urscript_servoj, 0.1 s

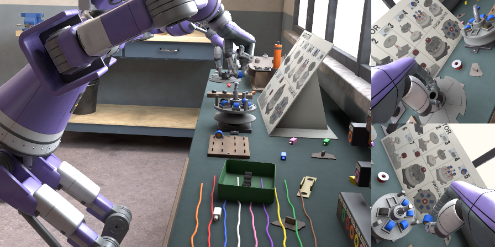R joints 151 30 -96 115 76 -77 55, 509 -17 178, 11 -21 -97, 87 49 0, 3, tips 15 33 124, 16 58 126, 7 45 63, -10 43 56. L joints 103 85 -55 118 93 -66 3, 474 307 113, 0 0 -100, -87 50 0, 16, tips 15 -30 124, 23 -61 125, 6 -61 125, -10 -43 55. Torso joints 300. Base. Camera 448 -1292 400, -7 96 -29, 100 7 2
servoj([2.6422, 0.5229, -1.6713, 2.0083, 1.3345, -1.3384, 0.9605]) # right
rq_move(246) # right
set_thumb([0.015, 0.033, 0.124]) # right
set_index([0.016, 0.058, 0.126]) # right
set_middle([0.007, 0.045, 0.063]) # right
set_ring([-0.010, 0.043, 0.056]) # right
servoj([1.8020, 1.4855, -0.9674, 2.0652, 1.6174, -1.1503, 0.0595]) # left
rq_move(213) # left
set_thumb([0.015, -0.030, 0.124]) # left
set_index([0.023, -0.061, 0.125]) # left
set_middle([0.006, -0.061, 0.125]) # left
set_ring([-0.010, -0.043, 0.055]) # left
set_torso([0.300])
set_base([0.000, 0.000, 0.0000])

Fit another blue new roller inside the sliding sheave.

servoj([2.6577, 0.2214, -1.6825, 1.8202, 1.3566, -1.5723, 1.3660]) # right
rq_move(255) # right
set_thumb([0.016, 0.045, 0.121]) # right
set_index([0.018, 0.046, 0.122]) # right
servoj([1.8034, 1.4860, -0.9657, 2.0659, 1.6194, -1.1515, 0.0600]) # left
rq_move(252) # left
set_thumb([0.016, -0.049, 0.118]) # left
set_index([0.022, -0.052, 0.122]) # left
set_middle([0.006, -0.050, 0.120]) # left
set_base([0.000, 0.000, -0.0004])
